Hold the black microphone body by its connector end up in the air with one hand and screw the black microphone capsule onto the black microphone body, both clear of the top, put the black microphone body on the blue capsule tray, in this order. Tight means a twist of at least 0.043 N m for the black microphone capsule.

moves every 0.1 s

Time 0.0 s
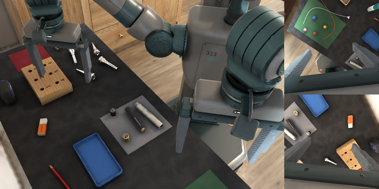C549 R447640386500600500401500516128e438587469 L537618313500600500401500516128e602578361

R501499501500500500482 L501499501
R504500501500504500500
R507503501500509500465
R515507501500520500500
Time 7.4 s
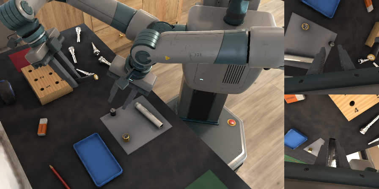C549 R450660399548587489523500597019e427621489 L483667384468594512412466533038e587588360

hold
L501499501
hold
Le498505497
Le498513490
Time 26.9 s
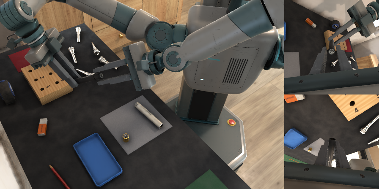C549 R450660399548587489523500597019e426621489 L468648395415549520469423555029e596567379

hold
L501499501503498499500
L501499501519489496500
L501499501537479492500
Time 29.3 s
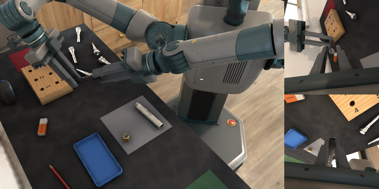C549 R450660399548587489523500597019e426621489 L468648395415549521553580529029e600578361

L501499501559466487500
L502499501559466487500
L502499501559466487500e501521480
L502500501560466487500
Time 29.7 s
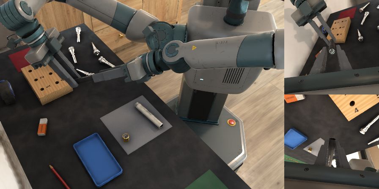C549 R450660399548587489523500597019e426621489 L468647395415549520538531587029e601584356

L501500501560466487500e499538470
L501500501560466487500
L501499501559466487500e497545471
L502499502560466487500
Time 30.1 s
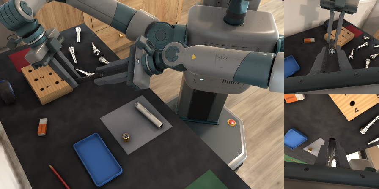C549 R450660399548587489523500597019e426621489 L468648395415549520501463593029e601597346

L502499501560466487500e495545477
L501499501557468488500
L501499501541477492500
hold
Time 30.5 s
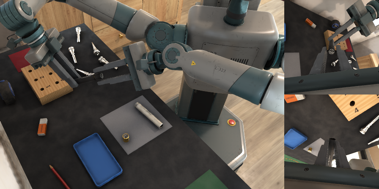C549 R450660399548587489523500597019e426621489 L468648395415549520468422554029e599610339

L501499501509495498500
L501499501503498500494
hold
L501499501500500500500
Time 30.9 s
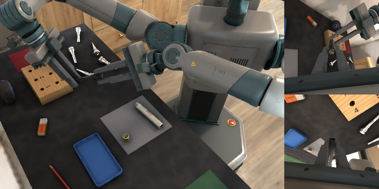C549 R450660399548587489523500597019e426621489 L468648395415549520466420549023e599612338

L501499501500500500494
hold
L501499501499500500494
hold
hold
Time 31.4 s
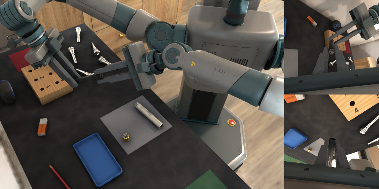C549 R450660399548587489523500597019e426621489 L468648395415549520466420549019e599612338

L501499501497502501500
L501499501481511504500e501486506
L501499501463521508500
L501498501449529511500e504462517
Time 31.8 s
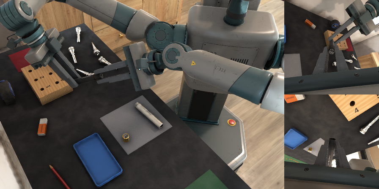C549 R450660399548587489523500597019e426621489 L468648395415549520471425560019e599609340

L501499501443532513500
L501499501441534513500e502454527
L501499501440534513500
L501499501440534513500e499451536
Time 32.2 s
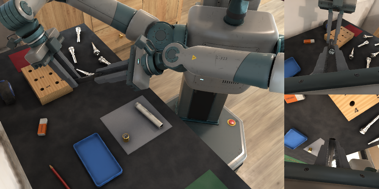C549 R450660399548587489523500597019e426621489 L468648395415548521514483598019e601595347

L501498501440534513500
L502499501440534513500
L502499500440534513500
L502499500440534513500
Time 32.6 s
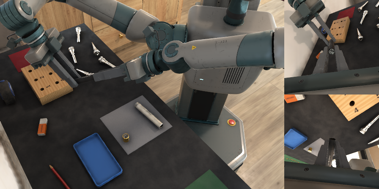C549 R450660399548587489523500597019e426621489 L468648395415549521546549574019e601582357

L501499500440534513500
L501499501440534513500
L501499501440534514500
L501499501440534514500
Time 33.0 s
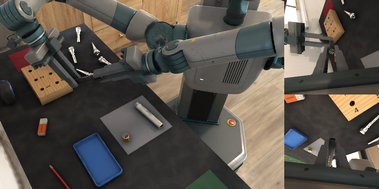C549 R450660399548587489523500597019e426621489 L468648395415549521551586506019e600577363

L501499500440534514500
L501499500440534514500
L501499500441534514500
L501499501441534513500
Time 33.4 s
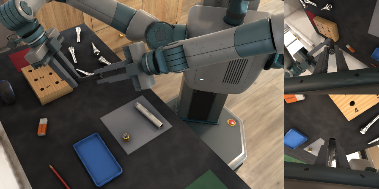C549 R450660399548587489523500597019e426621489 L468648395415549521525571434019e600576364

L501499501440533513500
L501498501440534514500
L501499501440534514500
L501499500441534513500
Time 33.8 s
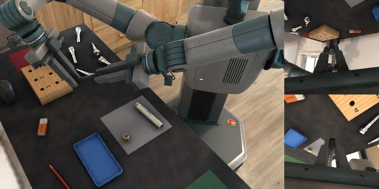C549 R450660399548587489523500597019e426621489 L468648395415549520489522403019e599574366

L501499501441534513500
L501499501440534513500
L501499501440534513500
L501499501440534513500
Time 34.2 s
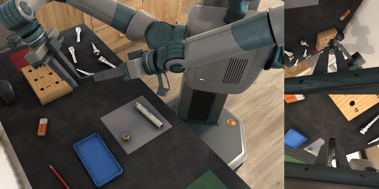C549 R450660399548587489523500597019e426621489 L468648395415549520453448429019e599573369

L501499501441534513500
L501499501440534513500
L501499501440534513500
L501499501440534513500
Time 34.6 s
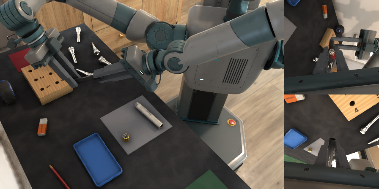C549 R450660399548587489523500597019e426621489 L468648395415548520450413498019e598570373

L501498501443533512500
L502499501459524508500
hold
hold
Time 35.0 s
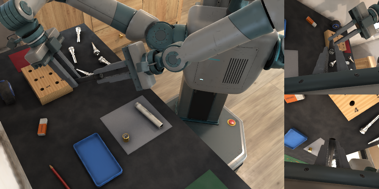C549 R450660399548587489523500597019e426621489 L468648395415549520468422553019e597568378

hold
hold
hold
L501499501500500500510
hold
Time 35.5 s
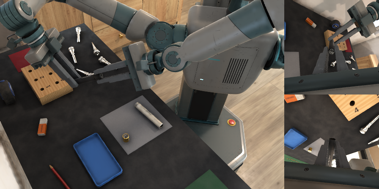C549 R450660399548587489523500597019e426621489 L468648395415549520469423555023e596567378

hold
hold
L501499501510494498500
L501499501528484494500
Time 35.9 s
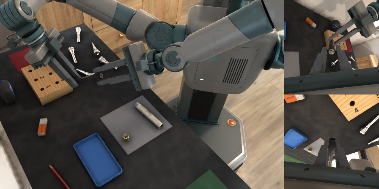C549 R450660399548587489523500597019e426621489 L468648395415549520467422553029e597568378

L502499501544475491500
L502499501554469489500
L502499501558467488500
L501499501560466487500
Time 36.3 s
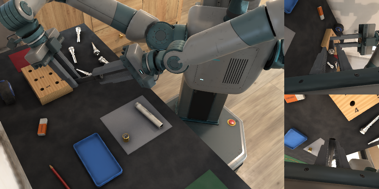C549 R450660399548587489523500597019e426621489 L468648395415549520449414494029e598571372

L501499501560466487500
L501499501560466487500
L501499501560466487500
L501499501560466487500
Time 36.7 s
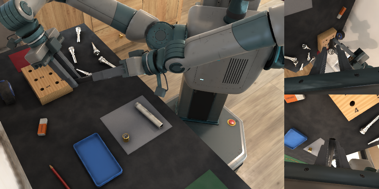C549 R450660399548587489523500597019e426621489 L468648395415549520452444432029e599573368

L501499501559466487500
L501499501559466487500
L501499501559466487500
L501499501559466487500
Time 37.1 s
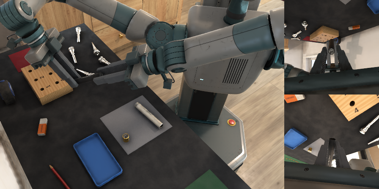C549 R450660399548587489523500597019e426621489 L468648395415549520487518402029e599575366

L502499501559466488500
L502499501560466488500
L502499501560466487500
L501499501560466487500
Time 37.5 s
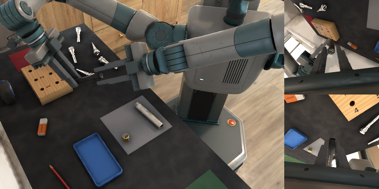C549 R450660399548587489523500597019e426621489 L468648395415549521527574438029e600576364

L501499501559466487500
L501499501559466487500
L501499500559466487500
L501499501560466487500
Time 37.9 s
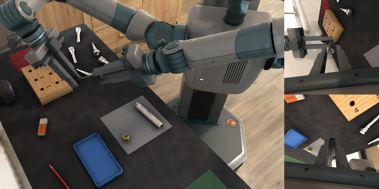C549 R450660399548587489523500597019e426621489 L468648395415549520551585510029e600578362

L501499501560466487500
L501499501560466487500
L501499501559466487500
L501499501559466487500
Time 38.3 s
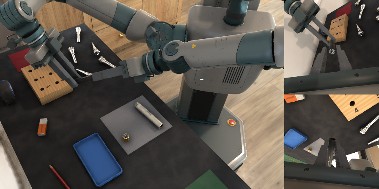C549 R450660399548587489523500597019e426621489 L468648395415548520544546577029e601583356

L502500501559466487500
L502500501560466487500e499542468
L502500501560467487500
L501499501560467487500
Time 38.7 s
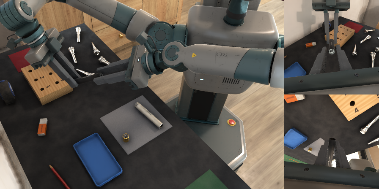C549 R450660399548587489523500597019e426621489 L468648395415549520511480597029e601596346

L501499501560466487500e495546476
L501499501560466487500
L501499501550472489500
L501499501532482494500
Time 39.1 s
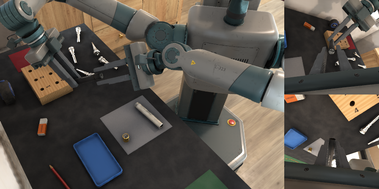C549 R450660399548587489523500597019e426621489 L468648395415549521472426562029e599610339

L501499501515491497500
hold
L501499501501499500494
hold
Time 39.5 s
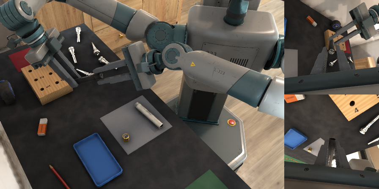C549 R450660399548587489523500597019e426621489 L468648395415549520466420549023e598613338

L502499501500500500494
hold
L502499501500500500494
hold
L501499501489506503500e501490504
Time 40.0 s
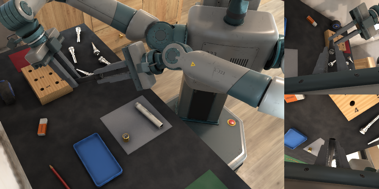C549 R450660399548587489522500597019e426621489 L468648395415549520466420549019e599613338

L501499501471516507500
L501499501455526510500
L501498501446531512500e503460519
L501499501442533512500
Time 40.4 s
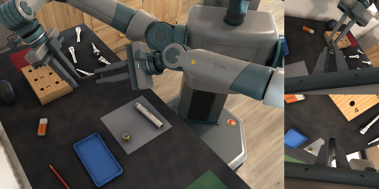C549 R450660399548587489523500597019e426621489 L468648395415548521488444582019e600605341

L501499501440534513500
L502499501440534513500e500453532
L502499501440534513500
L502499501440534513500
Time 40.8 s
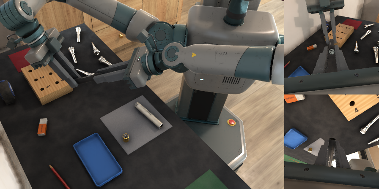C549 R450660399548587489523500597019e426621489 L468648395415548521524500597019e601590350

L501499501439534513500
L501499500439534513500
L501499500440534513500
L502499500440534513500
